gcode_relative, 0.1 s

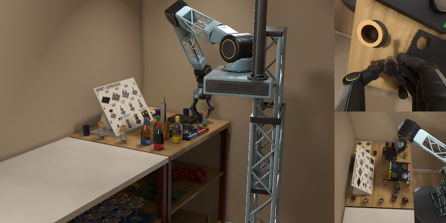R 362 -579 54, 0 0 -100, 100 8 0, 36, tips 0 -28 175, 30 27 177, 0 31 178, -30 26 177. Base. Camera -310 2367 827, 28 -93 -24, -96 -29 1

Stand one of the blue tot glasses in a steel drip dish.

G91 G1 X1.3 Y2.4 Z13.1 A0.0 B0.0 C0.7 S20.6
M100 (middle) 0.0 -1.3 0.2
